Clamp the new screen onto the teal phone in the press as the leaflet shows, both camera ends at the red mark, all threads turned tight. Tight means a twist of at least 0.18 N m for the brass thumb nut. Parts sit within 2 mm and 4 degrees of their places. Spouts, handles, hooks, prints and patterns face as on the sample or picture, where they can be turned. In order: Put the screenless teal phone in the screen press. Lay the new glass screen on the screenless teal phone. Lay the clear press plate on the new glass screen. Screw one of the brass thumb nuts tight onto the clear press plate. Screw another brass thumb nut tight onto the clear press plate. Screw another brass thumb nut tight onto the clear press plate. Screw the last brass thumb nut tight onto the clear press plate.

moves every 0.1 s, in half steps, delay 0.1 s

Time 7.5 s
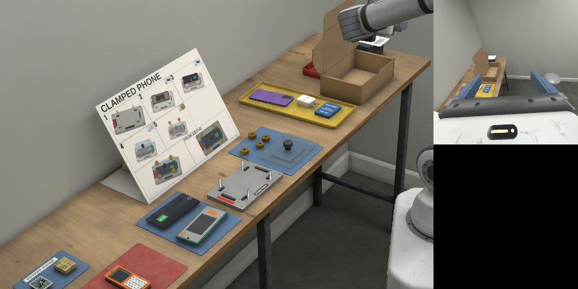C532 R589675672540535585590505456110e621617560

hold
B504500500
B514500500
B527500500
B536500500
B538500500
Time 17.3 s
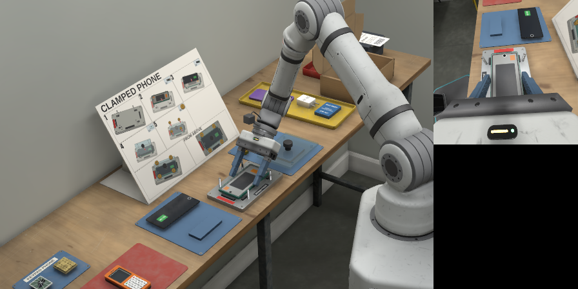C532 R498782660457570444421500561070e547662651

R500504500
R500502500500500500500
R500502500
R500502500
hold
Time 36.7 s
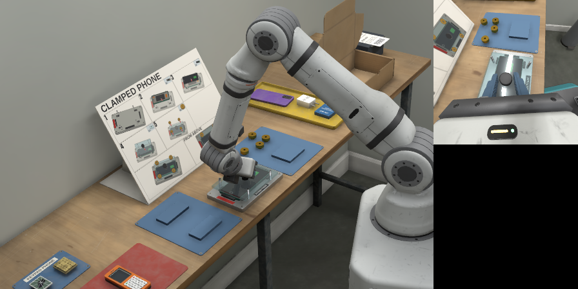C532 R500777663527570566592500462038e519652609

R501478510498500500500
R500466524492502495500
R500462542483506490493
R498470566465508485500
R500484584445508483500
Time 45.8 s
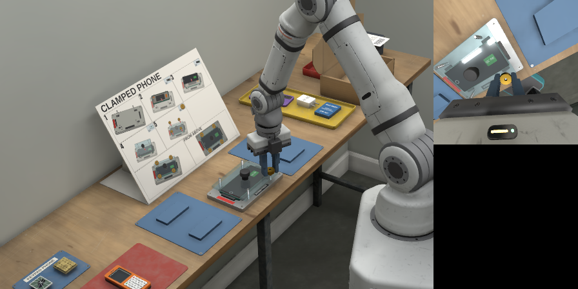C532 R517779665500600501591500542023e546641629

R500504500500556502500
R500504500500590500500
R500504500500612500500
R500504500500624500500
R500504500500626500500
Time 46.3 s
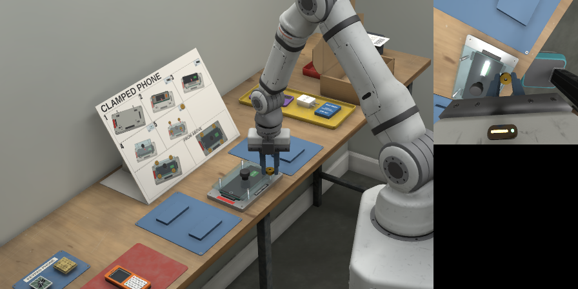C532 R517779665500600501599500488023e546641629

R500504500500626500500
R500504502500626500500
R500504502500626500500
R500504502500628500500
R500504502500628500500
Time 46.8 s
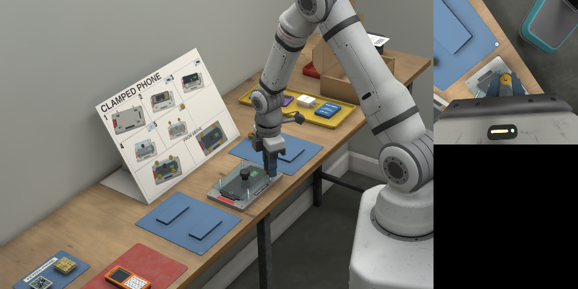C532 R517779665500600501524501403023e546641629

R500504502500626500500
R500504502500626500500
R500504502502628500500
R500504502502628500500
R500504502500626500500
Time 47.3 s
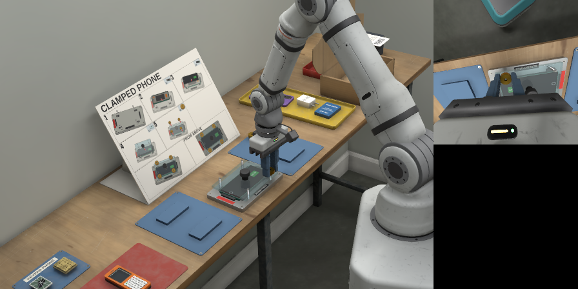C532 R517779664500600501424501435023e546641629

R500504502500626500500
R500504502500626500500
R500504502502628500500
R500504502502628500500
R500504502500626500500
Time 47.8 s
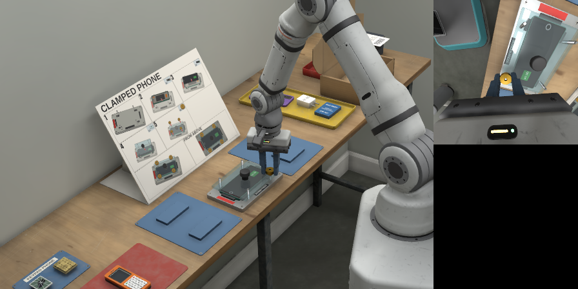C532 R517779664500600501404500528023e546641629

R500504502500626502500
R500504502500626500500
R502504502500628500500
R502504502500628500500
R502504502500624500500
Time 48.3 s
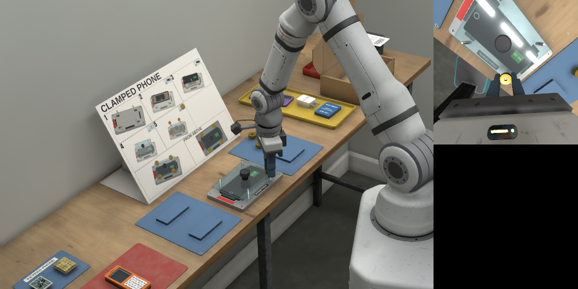C532 R517779664500600500492500600023e546641629

R502504502500604500500
R502504502500574500511
R502504502500518500500
R502502502500464500500
R502502502500416500500
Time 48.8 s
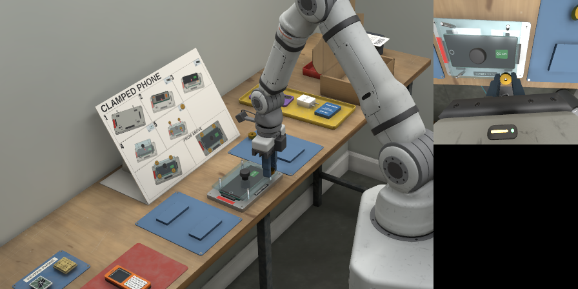C532 R517779665500600501551500586023e546641629

R502502502502388500500
R500502502502374500500
R500500500500374500500
R500498500500374500500
R500500500500374500500
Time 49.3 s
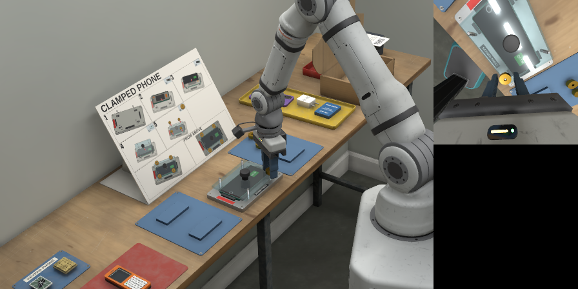C532 R517780665500600501452499588034e546641629

R500500500500372500500
R500500500500372498500
R500498500500374498500
R500500498500374500500
R500500500500374500500
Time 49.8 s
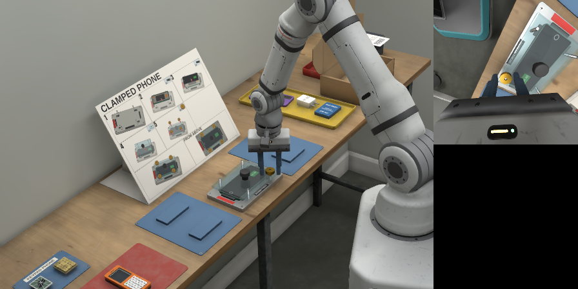C532 R517779665500600501400500507034e546641629

R500500500500374500500
R500500500500374500500
R500500500500374500500
R500500500500374500500
R500500500500372500500
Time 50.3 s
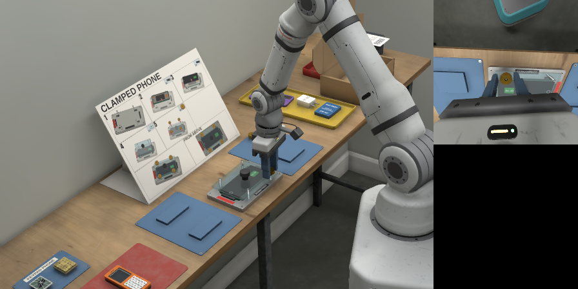C532 R517779665500600501460501409034e546641629

R500500500500372500500
R500498500500374500500
R500498500502374500500
R500500500502374500500
R500500500500374500500
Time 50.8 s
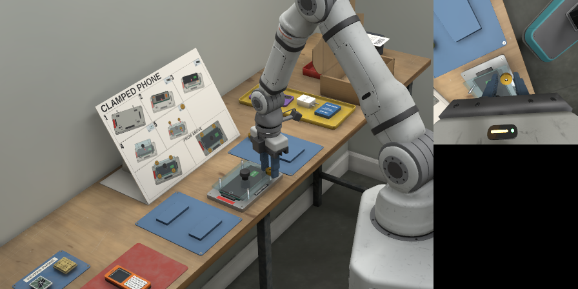C532 R517779665499600501555501417034e546641629

R500500500500374498500
R500500500500374500500
R500500500500376500482
R502500500500396500500
R502500500500420500500
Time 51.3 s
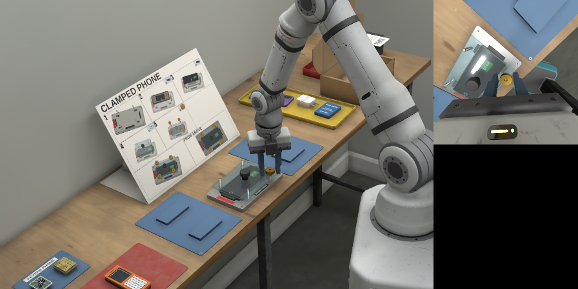C532 R517779665500600501598500522028e546641629

R502500498500454500500
hold
hold
R502500500500502500490
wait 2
R502500500500528500500
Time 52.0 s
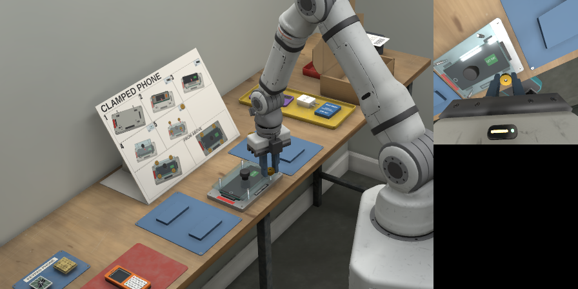C532 R517779665500600501588500548024e546641629

R502500500500560500500
R502500498500592500500
R502500498500612500500
R500500498500624500500
R500500498500626500500
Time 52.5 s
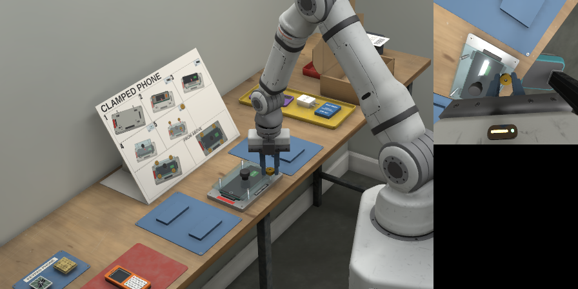C532 R517779665500600501600500493024e546641629

R500500500500626502500
R498500500500626502500
R498500500500628500500
R498500500500628500500
R498500502500626500500
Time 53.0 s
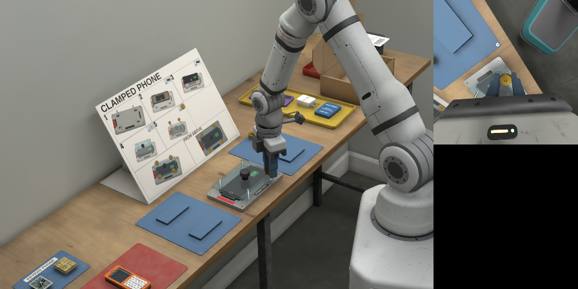C532 R517780665500600501538501407024e546641629

R498500502500626502500
R498500502502626502500
R498500502502626500500
R498500504500626500500
R500500502500628500500
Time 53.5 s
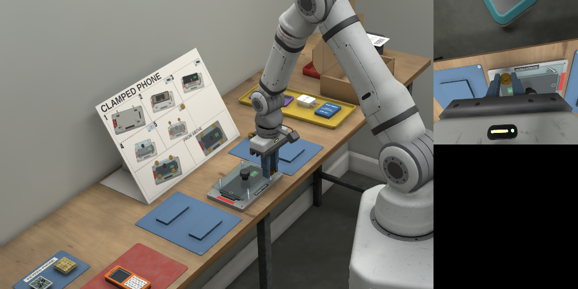C532 R517780664500600501426501433024e546641629

R500500504500628500500
R500500504500626500500
R500500504502626500500
R500500504502626500500
R502500504502626500500
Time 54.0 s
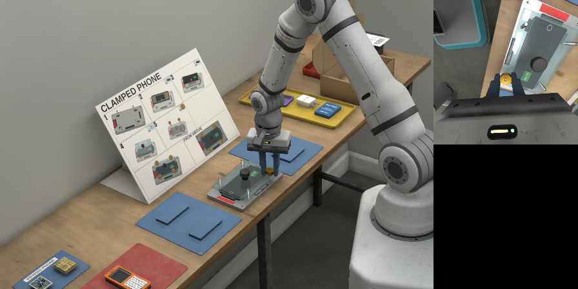C532 R517780664500600501407500537023e546641629

R502500504500628500500
R502500504500628500500
R502500502502626500500
R502500502502626500500
R502500502502624500500
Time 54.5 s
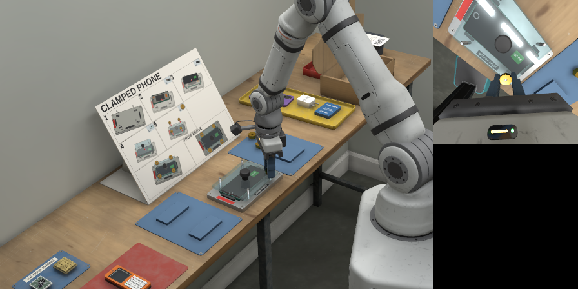C532 R517780664500600500481500598023e546641629

R502500502500604500500
R502500502500574500511
R502500502500518500500
R502500500502462500500
R500500500500414500500
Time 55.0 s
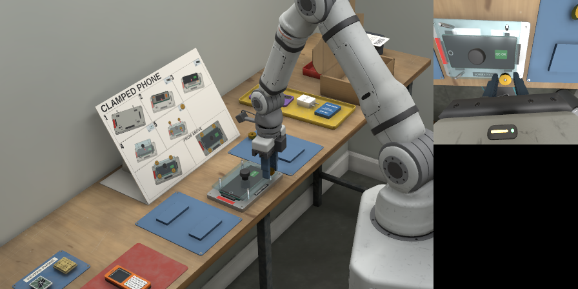C532 R517780665500600500551500586033e546641629

R500498500500388500500
R500498500500376500500
R500500500500374500500
R500500500500374500500
R500500500500374500500
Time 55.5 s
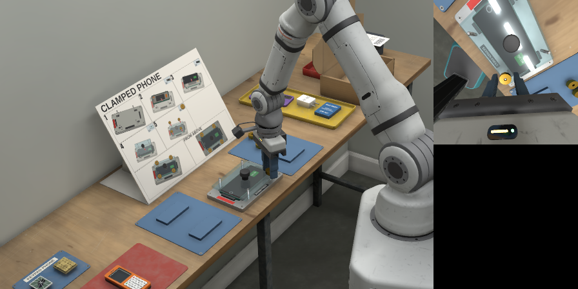C532 R517780665500600501462499592034e546641629

R500500500500374500500
R500500500500372500500
R500500500500372500500
R500500500500374500500
R500498500500374500500
